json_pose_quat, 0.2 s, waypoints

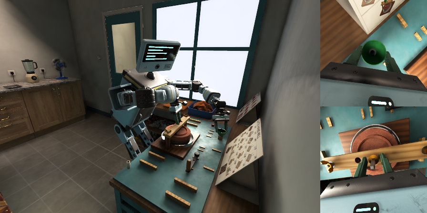R 414 -76 185, 26 1 -97, 5 -100 0, 37. L 682 140 86, 27 -38 -88, -81 -58 0, 63. Base. Camera 800 -944 651, -49 79 -35, 85 53 1
{"right": {"position": [0.414, -0.076, 0.185], "rotation": [0.004, -0.991, -0.024, -0.130], "gripper": 0.037}, "left": {"position": [0.682, 0.140, 0.086], "rotation": [0.110, 0.863, -0.443, 0.215], "gripper": 0.063}, "base": [0.000, 0.000, 0.000]}

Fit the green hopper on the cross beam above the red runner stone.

{"right": {"position": [0.417, -0.077, 0.196]}, "left": {"gripper": 0.060}}
